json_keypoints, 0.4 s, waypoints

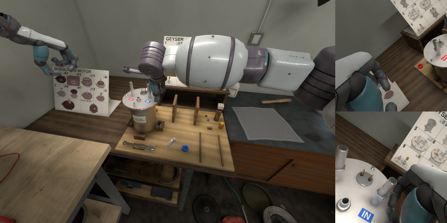R 737 160 226, 1 1 -100, 100 0 1, 0, tips 20 40 134, 30 66 135, 9 56 91. L 633 514 370, 0 1 -100, -98 20 0, 16, tips 24 -33 133, 26 -83 135, 8 -55 93. Base. Head 11 40. Camera 227 15 578, 76 14 -64, 19 -98 0
{"right": {"points": [736.1, 159.1, 346.5, 726.5, 159.9, 226.4, 746.9, 159.9, 226.5], "thumb": [20.5, 40.4, 133.8], "index": [30.2, 66.4, 135.0], "middle": [8.8, 56.0, 91.0]}, "left": {"points": [632.5, 513.0, 489.9, 615.3, 517.5, 369.9, 650.1, 510.3, 369.9], "thumb": [24.0, -33.0, 132.9], "index": [25.5, -83.5, 135.0], "middle": [8.4, -54.5, 93.1]}, "base": [0.0, 0.0, 0.000], "head": [0.189, 0.694]}

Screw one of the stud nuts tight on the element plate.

{"right": {"points": [736.3, 160.1, 346.0, 726.0, 160.9, 225.9, 748.0, 160.9, 226.0], "thumb": [25.2, 38.7, 132.9], "index": [27.2, 69.0, 134.5], "middle": [8.8, 56.1, 91.0]}, "left": {"points": [632.7, 513.6, 489.6, 615.6, 518.0, 369.6, 650.2, 510.8, 369.6], "thumb": [24.4, -33.7, 132.3], "index": [25.7, -83.4, 134.9], "middle": [8.3, -54.5, 93.3]}}
